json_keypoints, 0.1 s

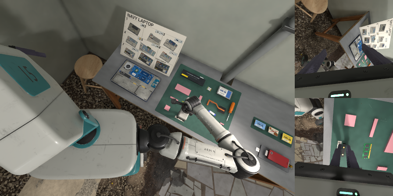R 218 -430 29, 0 0 -100, 86 -51 0, 17. L 445 368 261, 29 -60 -74, 47 -59 66, 128. Base. Camera 22 -188 940, 32 -3 -95, -2 -100 3
{"right": {"points": [217.6, -430.0, 148.8, 201.9, -420.6, 28.7, 234.3, -439.6, 28.9]}, "left": {"points": [410.1, 440.3, 350.8, 479.7, 324.7, 310.1, 409.7, 411.5, 212.8]}, "base": [0.0, 0.0, 0.000]}

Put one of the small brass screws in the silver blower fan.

{"right": {"points": [217.9, -430.1, 145.8, 202.3, -420.7, 25.7, 234.6, -439.7, 25.9]}}
